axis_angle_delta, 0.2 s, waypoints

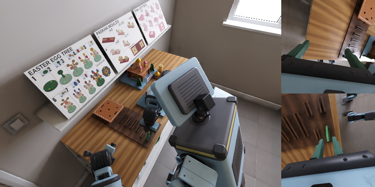R 365 68 953, 1 1 -100, -100 0 -1, 26. L 463 343 1039, 26 -31 -91, 5 -94 33, 110. Base. Camera 154 500 1858, 36 -57 -74, -86 -51 -1

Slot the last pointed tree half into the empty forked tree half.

right position: 0.0 0.0 -0.9
left position: 0.0 0.0 0.0
base: 0.0 0.0 0.0
